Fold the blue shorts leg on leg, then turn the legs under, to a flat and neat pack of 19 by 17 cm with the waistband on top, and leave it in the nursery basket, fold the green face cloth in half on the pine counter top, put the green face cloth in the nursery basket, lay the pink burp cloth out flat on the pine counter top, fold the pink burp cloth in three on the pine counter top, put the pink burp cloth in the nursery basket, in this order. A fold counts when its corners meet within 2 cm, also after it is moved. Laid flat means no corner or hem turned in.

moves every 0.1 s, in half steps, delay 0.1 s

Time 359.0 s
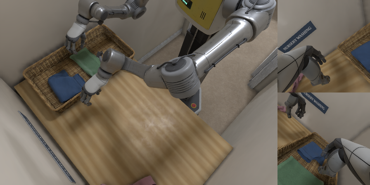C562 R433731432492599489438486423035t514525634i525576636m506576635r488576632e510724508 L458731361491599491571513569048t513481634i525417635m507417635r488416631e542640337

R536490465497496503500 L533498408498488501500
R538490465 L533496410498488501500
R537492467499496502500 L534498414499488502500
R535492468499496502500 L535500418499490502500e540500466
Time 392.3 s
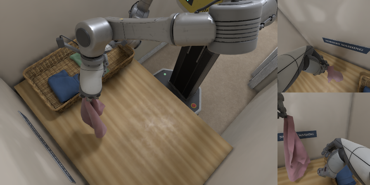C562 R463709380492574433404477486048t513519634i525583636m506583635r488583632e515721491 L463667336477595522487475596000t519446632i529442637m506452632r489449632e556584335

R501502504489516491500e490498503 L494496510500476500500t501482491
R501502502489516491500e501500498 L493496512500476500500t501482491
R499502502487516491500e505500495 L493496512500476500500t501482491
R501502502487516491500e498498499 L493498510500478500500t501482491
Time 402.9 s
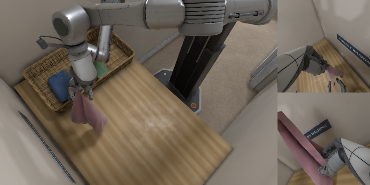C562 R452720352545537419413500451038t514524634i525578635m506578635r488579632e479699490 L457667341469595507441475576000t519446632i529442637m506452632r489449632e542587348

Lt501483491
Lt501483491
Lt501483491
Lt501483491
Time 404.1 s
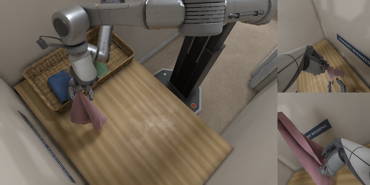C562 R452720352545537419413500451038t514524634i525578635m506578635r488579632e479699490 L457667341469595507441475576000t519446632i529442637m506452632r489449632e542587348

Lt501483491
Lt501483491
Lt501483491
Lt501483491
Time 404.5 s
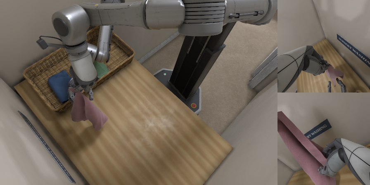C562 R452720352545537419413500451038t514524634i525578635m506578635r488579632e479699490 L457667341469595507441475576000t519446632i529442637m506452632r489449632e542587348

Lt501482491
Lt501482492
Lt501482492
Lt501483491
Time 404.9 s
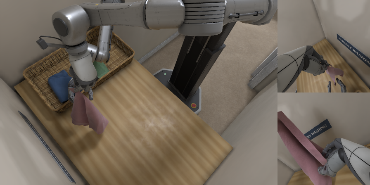C562 R452720352545537419413500451038t514524634i525578635m506578635r488579632e479699490 L457667341469595507441475576000t519446632i529442637m506452632r489449632e542587348

Lt501483491
Lt501483491
Lt501483491
Lt501483491
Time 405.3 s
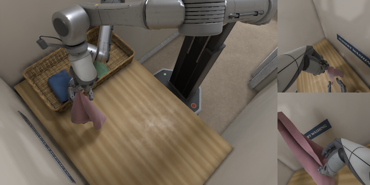C562 R452720352545537419413500451038t514524634i525578635m506578635r488579632e479699490 L457667341469595507441475576000t519446632i529442637m506452632r489449632e542587348

Lt501483491
Lt501483491
Lt501483491
Lt501483492
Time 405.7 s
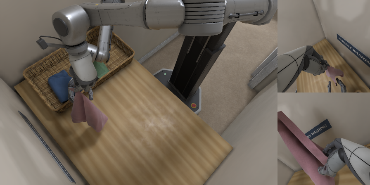C562 R452720352545537419413500451038t514524634i525578635m506578635r488579632e479699490 L457667341469595507441475576000t519446632i529442637m506452632r489449632e542587348

Lt501483492
Lt501483492
Lt501483491
Rt500502500m500499500r500498500 Lt501483491
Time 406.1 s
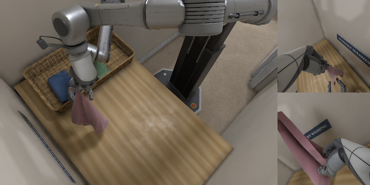C562 R452720352545537419413500451038t514524634i525578635m506578635r488579632e479699490 L457667341469595507441475576000t519446632i529442637m506452632r489449632e542587348

Rt501505500i500496500m500495500r500494500 Lt501483491
Rt501505500 Lt501483491
Rt501505500i500496500m500495500r500494500 Lt501483492
Rt501504500i500496500m500495500r500494500 Lt501483492
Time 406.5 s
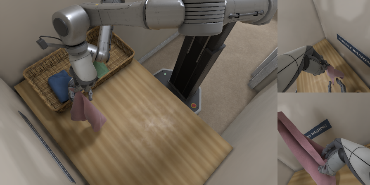C562 R452720352545537419413500451031t515528634i525575635m506574635r488574632e479699490 L457667341469595507441475576000t519446632i529442637m506452632r489449632e542587348

Rt501504500i500496500m500495500r500494500 Lt501483492
Rt501504500i500496500m500495500r500494500 Lt501483491
Rt501504500i500496500m500495500r500494499 Lt501483491
Rt501504500i500496500m500495500r500494499 Lt501483491
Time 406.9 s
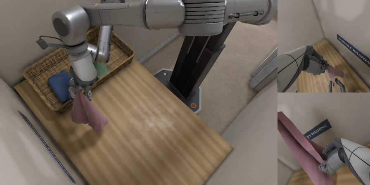C562 R452720352545537419413500451020t516533634i525570635m506568635r488566632e479699490 L457667341469595507441475576000t519446632i529442637m506452632r489449632e542587348

Rt501504500i500496500m500495500r500494500 Lt501483491
Rt501504500i500496500m500495500 Lt501483492
Rt501504500i500496500m500495500r500495500 Lt501483492
Rt501504500i500496500m500495500r500494500 Lt501483492
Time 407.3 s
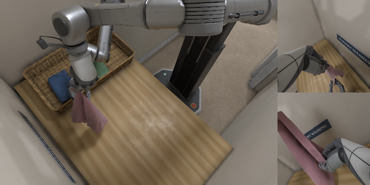C562 R452720352545537419413500451010t516538634i525565635m506562635r488559632e479699490 L457667341469595507441475576000t519446632i529442637m506452632r489449632e542587348

Rt501504500i500495500m500495500r500494500 Lt501483491
Rt501504500i500495500m500495500 Lt501483491
Rt501504500i500495500m500495500 Lt501483491
Rt501504500i500495500m500495500r500499500 Lt501483491
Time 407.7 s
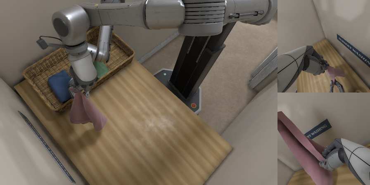C562 R452720352545537419413500451000t517543634i525560635m506556636r488552632e479699490 L457667341469595507441475576000t519446632i529442637m506452632r489449632e542587348

Rt501505500i500495500 Lt501483491
Rt501506500i500494499 Lt501483492
Rt501506498i499496499m500496498 Lt501483492
Rt502514495i498492497m500494496 Lt501483492
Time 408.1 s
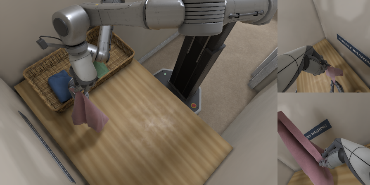C562 R452720352545537419413500451000t517543636i526556636m506554637r488552632e479699490 L457667341469595507441475576000t519446632i529442637m506453632r489449632e542587348

Rt502520493i497489496m499492496 Lt501483491
Rt503522492i497488496m499492496 Lt501483491
Rt503522492 Lt501483491
Rt502521492 Lt501483491
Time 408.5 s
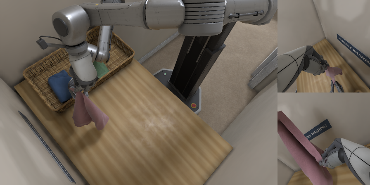C562 R452720352545537419413500451000t517544635i525555636m506553637r488552632e479699490 L457667341469595507441475576000t519446632i529442637m506453632r489449632e542587348

Rt502521492 Lt501483492
Rt502521492 Lt501483492
Rt502521492 Lt501483492
Rt502521492 Lt501483491
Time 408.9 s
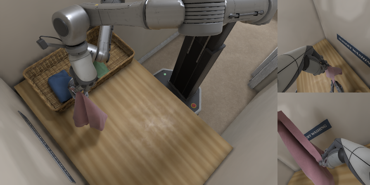C562 R452720352545537419413500451000t517544635i525554636m506553637r488552632e479699490 L457667341469595507441475576000t519446632i529442637m506453632r489449632e542587348

Rt502521492 Lt501483491
Rt502521492 Lt501483491
Rt502521492 Lt501483491
R504496499501498502500t502521492 L505498496498502501500t501483492
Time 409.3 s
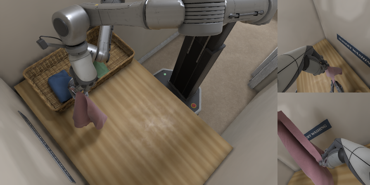C562 R452720352545537419413500451000t517544635i525554636m506553637r488552632e479699490 L457667341469595507441475576000t519446632i529442637m506453632r489449632e542587348

R504494499504498505500t502521492 L509500493498506499500t501483492
R503492497506500507500t502521492 L512500490496510499500t501483492
R505488496506500507500t502521492 L514500490496512499500t501483491
R505486496508500508500t502521492 L516500489496512499500t501483491
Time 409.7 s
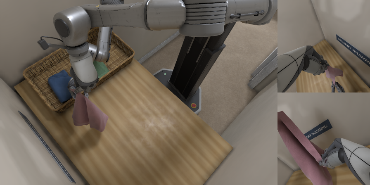C562 R452719352545540420413499451000t517544635i525554636m506553637r488552632e478698489 L457667340470595507444476579000t519445632i529442637m506453632r489449632e543586347

R505488496508500508500t502521492e483482492 L515500487494514500500t501483491
R503488497508500508500t502521492e483480490 L515502486494516500500t501483492
R503486497509500510500t502521492e485482490 L515502486493516498500t501483492
R505484495509500510500t502521492e484482488 L517502485493516498500t501483492
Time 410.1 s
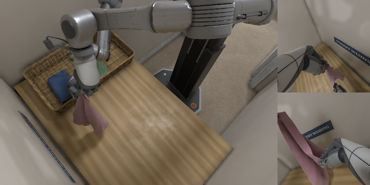C562 R452717351542547423413497451000t517544635i525554636m506553637r488552632e475695489 L460668337471596506452480586000t519445632i529442637m506453632r489449632e546585344

R505484495511500509500t502521492 L519502484493516498500t501483491
R505482495511500511500t502521492 L519504484493518498500t501483491
R505480495511500511500t502521492 L518504483493518498500t501483491
R505482496511500511500t502521492 L520504482491520498500t501483492e513496488
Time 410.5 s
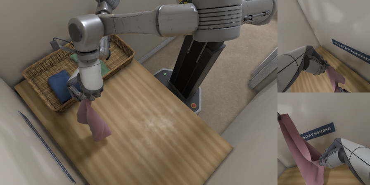C562 R452715350538556426413494450000t517544635i525555636m506553637r488552632e472691487 L463669334474596505463485592000t519445632i529442637m506452632r489449632e550584341

R503482497511500511500t502521492 L522502481491520498500t501483492e515494487
R503484497511500511500t502521492 L522500481491520498500t501483492e518498483
R503482497512500513500t502521492 L521502480491520498500t501483491e519500480
R503482497512500513500t502521492 L523504479493522498500t501483491e520500482
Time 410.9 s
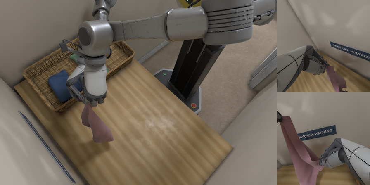C562 R453712350533565431414491450000t517544635i525555636m506553637r488552632e469687485 L467669330476597502476492597000t519445632i529442637m506452632r489449632e554582338

R503480495514500513500t502521492 L523504479493522498500t501483491
R503482497514500513500t502521492 L523504477491522498500t501483492
R501478498514500513500t502521492 L523504477491522498500t501483492
R501478498514500513500t502521492 L523506479491522498500t501484492
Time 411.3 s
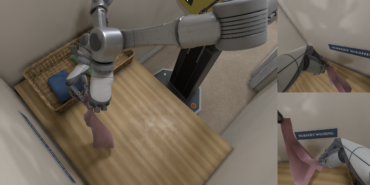C562 R453709349526574438415487449000t517544635i525555636m506553637r488552632e465681482 L471671325478598500492498600000t520445632i529442637m506452632r489449632e560581334

R503476495512500513500t502521492 L523506479491522498500t501484491
R505476495512500513500t502521492 L523510479491522498500t501484491
R505476495514500513500t502521492 L523510479491522498500t501484492
R505474495514500513500t502521492 L524510481491522498500t501483492e528524467
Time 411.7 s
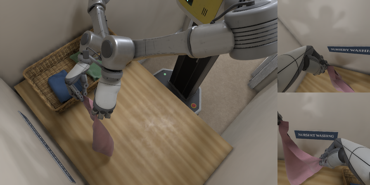C562 R452705348519581445416484448000t517544635i525555636m506553636r488552632e463676479 L476673320479598497509505599000t520445631i529442637m506452632r489449632e566581329

R505474495514500513500t502521492 L522510481491522498500t501483492e530530465
R505476495514500513500t502521492 L522512481491522498500t501484492
R504474493512500513500t502521492e490464472 L520512482491522498500t501484492
R504474493512500513500t502521492 L519510484491522498500t501484492
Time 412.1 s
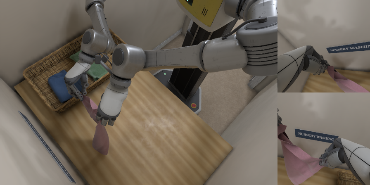C562 R452700347511588453418482446000t517544635i525555636m506553636r488552632e460669474 L480675315481598494525511596000t520445632i529442637m506452632r489449632e573585323

R507474494514500513500t502521492 L519510484491522498500t501484492
R507474494513500511500t502521492 L519512486491522498500t501484492e529534471
R508476492511500511500t502521492 L517512487491520498500t501484492e529536471
R507476490511500511500t502521492 L515510486491520498500t501484492
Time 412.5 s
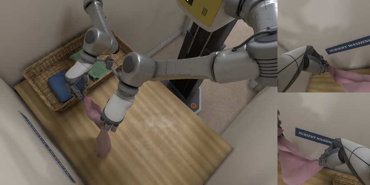C562 R453695346502592462419479445000t517544635i525555636m506553636r488552632e459662468 L484678312481598491541516590000t520445632i529442637m506452632r489449632e579589318

R508478492511500511500t502521492 L513508488493520498500t501484492
R507478494511500511500t502521492 L514508492493518498500t501484492
R509478493511500511500t502521492 L512508492494518500500t501484492
R508480492509500510500t502521492 L510508493494518500500t501484492
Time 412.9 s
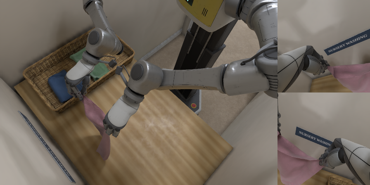C562 R454691343494595469421477443000t517544635i525555636m506553636r488552632e459657462 L486680308482598488553520582000t520445632i529442637m506452632r489449632e585592315

R508482492509500510500t502521492 L512508492493516498500t501484492
R508484492509500510500t502521492 L510506493493516498500t501484492
R509482493508500508500t502521492 L509504495494516500500t501484492
R507486494508500508500t502521492 L509504495496514499500t501484492e519524486
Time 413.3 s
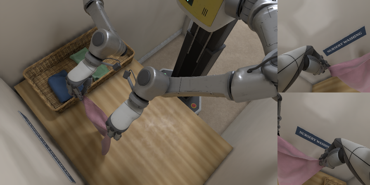C562 R455688341487596476423475441000t517544635i525555636m506553636r488552632e460652456 L489682306481597485563524574000t520445632i529442637m506452632r489449632e589594312

R507486494508500508500t502521492 L509504495496512499500t501484492e517526487
R507488496506502507500t502521492 L507504496496512499500t501484492e512520490
R507488496506500507500t502521492 L506502498496512499500t501484492
R504490499505500505500t502521492 L504500501496508499500t501484492
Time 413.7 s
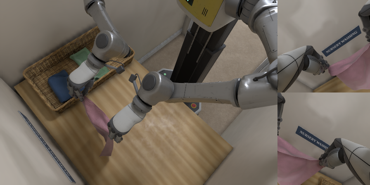C562 R456685340482597482424474440000t517545635i525555636m506553636r488552632e461649451 L490684304481597484570525567000t520445632i529442637m506452632r489449632e594598310

Rt502521492 Lt501484492
Rt502521492 Lt501484492
Rt502521492 Lt501484492
Rt502521492 Lt501484492
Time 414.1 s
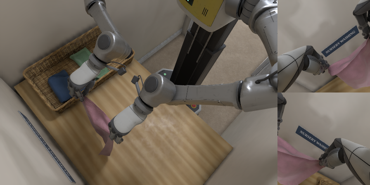C562 R457684339480597484425474439000t517545635i525555636m506553636r488552632e462648450 L491684304480596482573526563000t520445632i529442637m506452632r489449632e595598310

Rt502521492 Lt501484492
Rt502521492 Lt501484492
Rt502521492 L499496504t501484492
Rt502521492 Lt501484492
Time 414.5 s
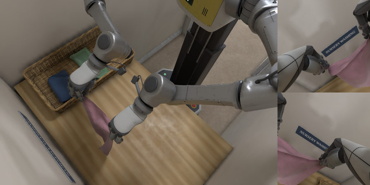C562 R457684339480597484425474439000t517545635i525555636m506553636r488552632e462648450 L491684304480596483573526564000t520445632i529442637m506452632r489449632e595598310

Rt502521492 Lt501484492
Rt502521492 Lt501484492
Rt502521492 L501498504t501484492
Rt502521492 Lt501484492
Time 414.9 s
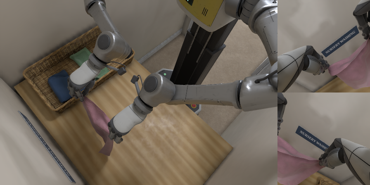C562 R457684339480597484425474439000t517545635i525555636m506553636r488552632e462648450 L490684304480596482573526564000t520445632i529442637m506452632r489449632e595598310

Rt502521492 Lt501484492
Rt502521492 Lt501484492
Rt502521492 Lt501484492
Rt502521492 Lt501484492
